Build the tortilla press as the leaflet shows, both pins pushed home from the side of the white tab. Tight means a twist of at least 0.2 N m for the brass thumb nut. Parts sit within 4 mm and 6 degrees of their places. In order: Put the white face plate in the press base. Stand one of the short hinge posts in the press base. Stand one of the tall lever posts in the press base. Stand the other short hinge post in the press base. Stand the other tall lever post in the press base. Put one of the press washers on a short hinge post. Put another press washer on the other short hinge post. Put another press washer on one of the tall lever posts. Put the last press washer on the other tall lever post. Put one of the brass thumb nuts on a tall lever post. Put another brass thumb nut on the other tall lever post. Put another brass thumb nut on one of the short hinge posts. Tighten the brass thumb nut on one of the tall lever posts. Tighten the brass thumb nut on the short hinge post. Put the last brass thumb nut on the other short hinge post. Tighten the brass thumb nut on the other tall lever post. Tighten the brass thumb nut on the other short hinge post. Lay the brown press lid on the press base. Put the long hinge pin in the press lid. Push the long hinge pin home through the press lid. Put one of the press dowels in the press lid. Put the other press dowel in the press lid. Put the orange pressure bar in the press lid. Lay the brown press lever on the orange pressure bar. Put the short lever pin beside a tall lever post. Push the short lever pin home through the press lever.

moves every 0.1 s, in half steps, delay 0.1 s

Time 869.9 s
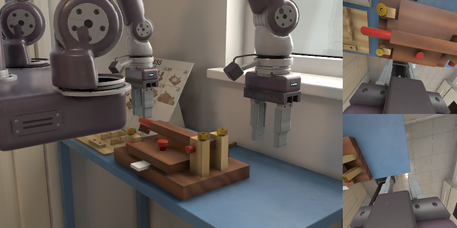C514 R550561424501600500558499418044e511446417 L480568512502600498558498419039e451447504

L436486610
L437486609504500501507
L436486610
L437488607503500503505
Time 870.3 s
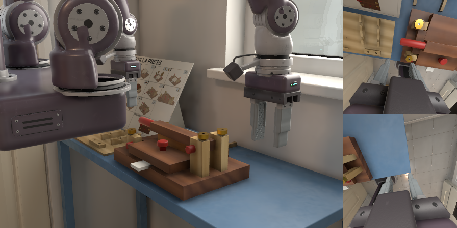C514 R550561424501600499558499418044e511446417 L467565536502600499558498419053e442446516

L444488596
L453490578
L467492558
L477496536
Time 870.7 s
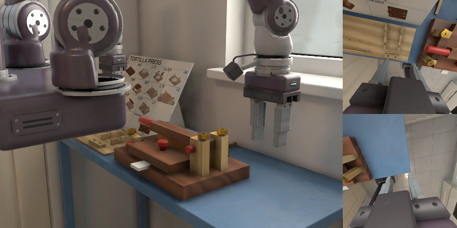C514 R550561424501600499558499418044e511446417 L456563555501600499558498419058e436447524

L489498517502500501500
L496498505
hold
hold
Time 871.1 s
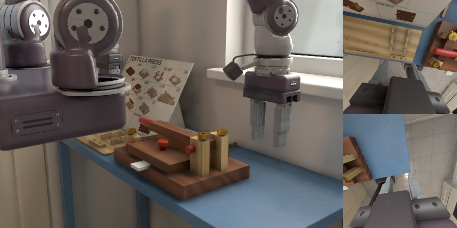C514 R550561424501600499558499418044e511446417 L454562558501600499558499419058e435447525

hold
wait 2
L499498497
hold
hold
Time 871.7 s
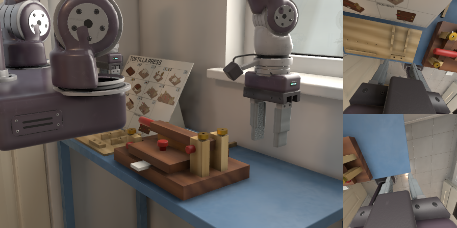C514 R550561424501600499558499418044e511446417 L454562558501600500558499419058e435447525

hold
hold
hold
hold
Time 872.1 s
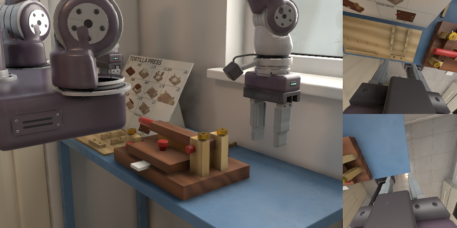C514 R550561424501600499558499418044e511446417 L454562558501600500558499419058e435447525

hold
hold
hold
